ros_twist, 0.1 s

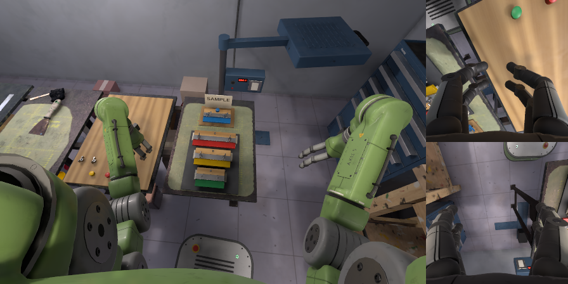R 433 -311 204, 0 0 -100, 0 100 0, 126, tips 18 -74 147, 18 74 147, -18 74 147, -18 -74 147. L 423 372 98, 0 -1 -100, 31 95 -1, 30, tips 18 23 147, 18 -23 147, -18 -23 146, -18 23 147. Base. Camera 100 12 781, 52 9 -85, 17 -99 0

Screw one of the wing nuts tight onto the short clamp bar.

right_twist: {linear: {x: 0.000, y: 0.000, z: 0.000}, angular: {x: 0.00, y: 0.00, z: 0.00}}
right_gripper: {position: 0.126}
right_thumb: {thumb_x: 0.000, thumb_y: 0.000, thumb_z: 0.000}
right_index: {index_x: 0.000, index_y: 0.000, index_z: 0.000}
right_middle: {middle_x: 0.000, middle_y: 0.000, middle_z: 0.000}
right_ring: {ring_x: 0.000, ring_y: 0.000, ring_z: 0.000}
left_twist: {linear: {x: -0.039, y: 0.226, z: -0.009}, angular: {x: 0.00, y: 0.00, z: 0.35}}
left_gripper: {position: 0.030}
left_thumb: {thumb_x: 0.000, thumb_y: 0.000, thumb_z: 0.000}
left_index: {index_x: 0.000, index_y: 0.000, index_z: 0.000}
left_middle: {middle_x: 0.000, middle_y: 0.000, middle_z: 0.000}
left_ring: {ring_x: 0.000, ring_y: 0.000, ring_z: 0.000}
cmd_vel: {linear: {x: 0.000, y: 0.000}, angular: {z: 0.00}}
